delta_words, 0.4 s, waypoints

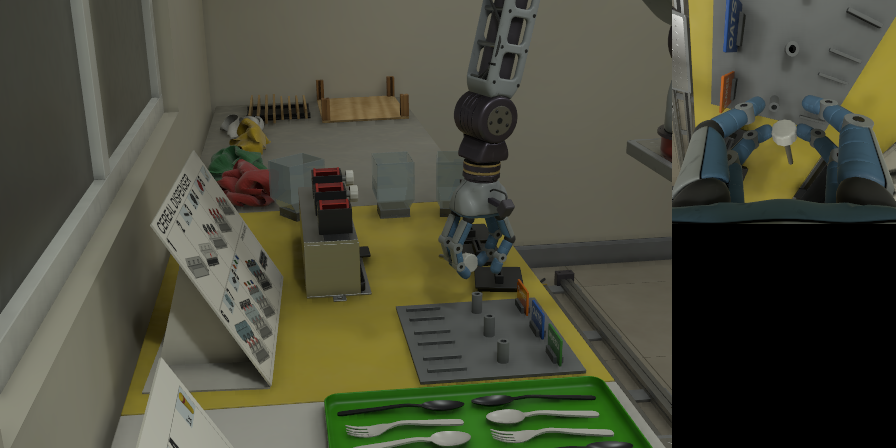R 211 547 1353, -5 100 0, -92 -5 -40, 40, tips 18 -28 147, 18 28 146, -18 21 145, -18 -21 145. Base. Camera 649, -1 33 95, 100 4 0

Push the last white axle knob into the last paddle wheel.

R left 35 up 33 away 104 tipaway 3 ccw 33 tipleft 2 open 1t500500500i500500500m500488496r500511496 B500500500
